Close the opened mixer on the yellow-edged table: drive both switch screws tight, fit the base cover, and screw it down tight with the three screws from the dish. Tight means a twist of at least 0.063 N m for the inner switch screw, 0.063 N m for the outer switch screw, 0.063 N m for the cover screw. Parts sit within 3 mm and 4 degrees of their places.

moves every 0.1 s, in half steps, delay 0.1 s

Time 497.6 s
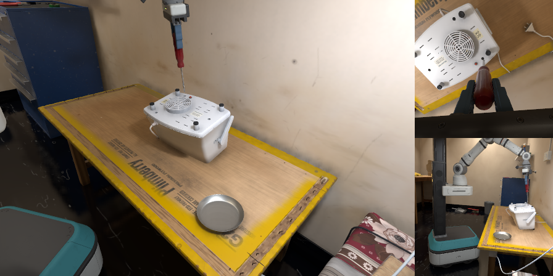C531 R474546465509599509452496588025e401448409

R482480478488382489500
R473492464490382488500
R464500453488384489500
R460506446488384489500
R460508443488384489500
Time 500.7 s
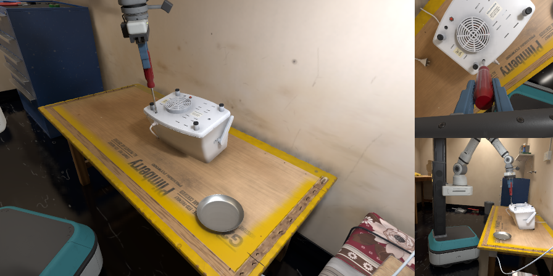C531 R454555436510599511517509402025e388433394

R500512500
R501512501
R501510501
R501508501
R501508501
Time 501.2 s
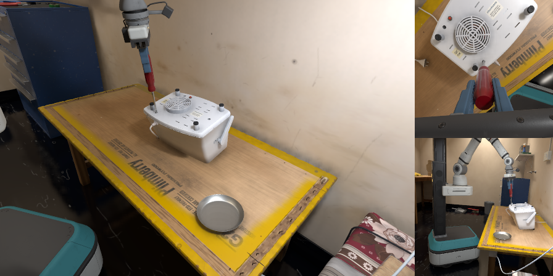C531 R454558436510599511517509402025e390435395

R501506501
hold
hold
R497502500
R499506501
R500510503
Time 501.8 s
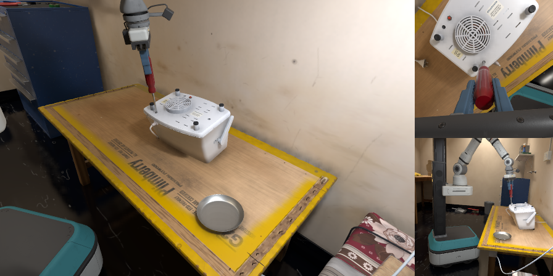C531 R454560436510599511517509402025e391435396

R501510501
R500506500
hold
hold
R501506501
R501508501501508501500
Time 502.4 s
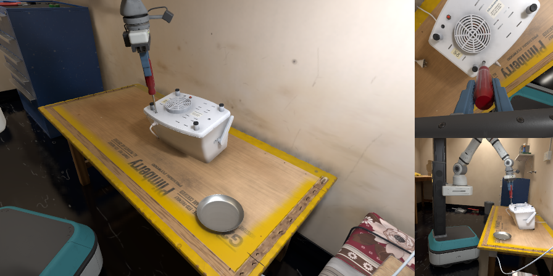C531 R454561437510599510517509402025e392436397

R501508501506548505500
R500508500509590508500
R500508500510612512500
R500508500512618514500
R500508500512620514500
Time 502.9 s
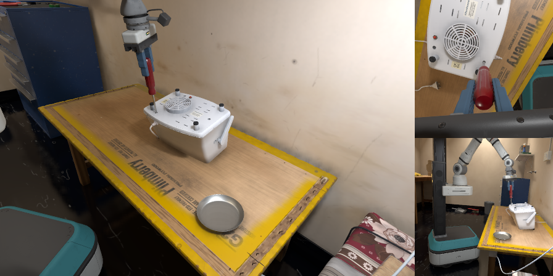C531 R454561437510599510464513408025e392436397

R499508501510620512500
R500508503512620514500
R500508503512618514500
R500508503512618514500
R500508503513620512500
